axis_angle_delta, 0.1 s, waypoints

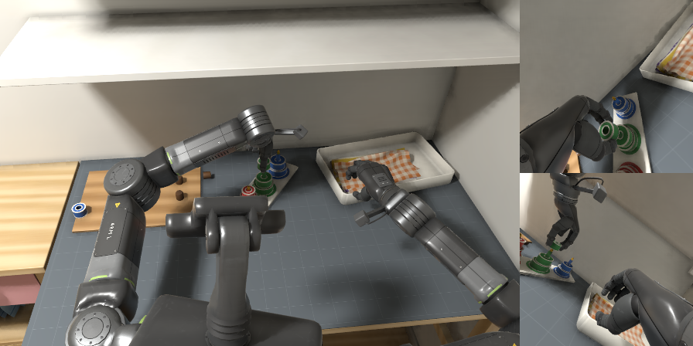R 626 -198 106, 54 30 -79, 69 38 61, 30, tips 15 24 124, 21 69 125, 4 69 125, -13 70 122, -28 72 109. L 668 43 107, 0 0 -100, -99 -12 0, 28, tips 14 -24 125, 24 -66 126, 6 -68 125, -10 -43 56, -22 -41 51. Base. Camera -198 -105 855, 73 14 -67, 19 -98 1

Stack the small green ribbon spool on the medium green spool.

right position: 0.0 0.1 0.1; rotation: -0.56 -0.25 -0.79 0.4; gripper: 3.0; thumb: 0.0 0.0 0.0; index: 0.0 0.1 0.0; middle: 0.0 0.0 0.0; ring: 0.0 0.0 0.0; little: 0.0 -0.1 0.0
left position: 0.0 0.0 -1.1; gripper: 1.4; thumb: 0.2 -1.8 -0.4; index: -0.2 1.0 -0.3; middle: 0.0 0.8 -0.3; ring: 0.0 0.0 0.0; little: 0.1 0.0 0.1
base: 0.0 0.0 0.0
